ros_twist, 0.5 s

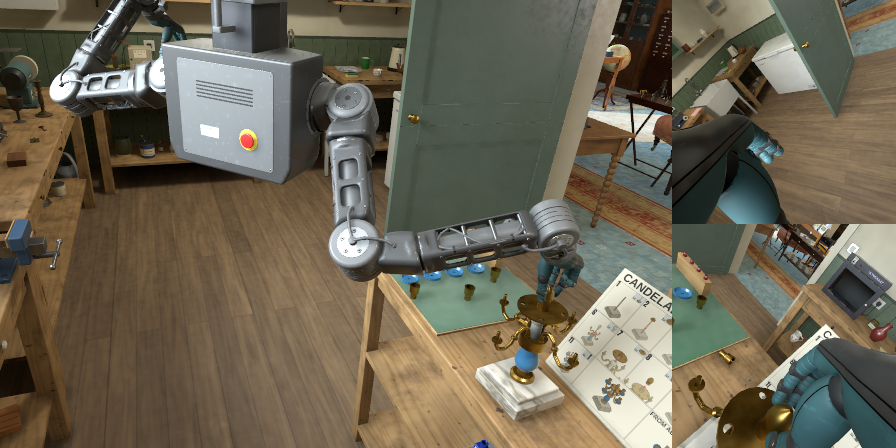R 21 -727 283, 0 1 -100, 91 -42 0, 27, tips 14 25 124, 24 65 126, 7 69 125, -10 40 65. L 325 501 572, 0 0 -100, -100 0 0, 96, tips 15 12 123, 21 -106 124, 4 -106 125, -13 -107 122. Base. Camera -964 -666 861, 81 36 -46, 43 -90 6

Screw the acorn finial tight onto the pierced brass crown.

right_twist: {linear: {x: 0.002, y: 0.001, z: 0.001}, angular: {x: 0.00, y: 0.00, z: -0.40}}
right_gripper: {position: 0.006}
right_thumb: {thumb_x: 0.004, thumb_y: 0.031, thumb_z: -0.008}
right_index: {index_x: -0.003, index_y: -0.014, index_z: -0.005}
right_middle: {middle_x: -0.002, middle_y: -0.015, middle_z: -0.005}
right_ring: {ring_x: 0.000, ring_y: 0.000, ring_z: -0.005}
left_twist: {linear: {x: 0.000, y: 0.000, z: 0.000}, angular: {x: 0.00, y: 0.00, z: 0.00}}
left_gripper: {position: 0.096}
left_thumb: {thumb_x: 0.000, thumb_y: 0.000, thumb_z: 0.000}
left_index: {index_x: 0.000, index_y: 0.000, index_z: 0.000}
left_middle: {middle_x: 0.000, middle_y: 0.000, middle_z: 0.000}
left_ring: {ring_x: 0.000, ring_y: 0.000, ring_z: 0.000}
cmd_vel: {linear: {x: 0.000, y: 0.000}, angular: {z: 0.000}}
